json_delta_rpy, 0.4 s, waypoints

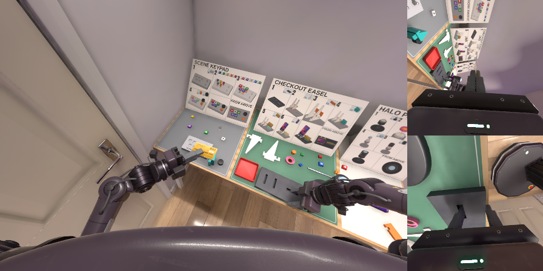R 308 -391 24, 16 30 -94, -88 48 0, 49. L 406 13 254, 50 -86 -9, 17 0 98, 0. Base. Head 0 54. Camera 126 -2 753, 58 0 -81, 0 -100 0

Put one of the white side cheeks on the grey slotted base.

{"right": {"position": {"x": -5.1, "y": 5.0, "z": 0.2}, "rotation": {"roll": 0.0, "pitch": 0.0, "yaw": -11.3}, "grip": 0.35}, "left": {"position": {"x": 0.1, "y": 0.1, "z": -0.1}, "rotation": {"roll": -0.1, "pitch": 0.0, "yaw": 0.0}}, "base": {"forward": 0.1, "left": -0.1, "turn_left": 0.0}}
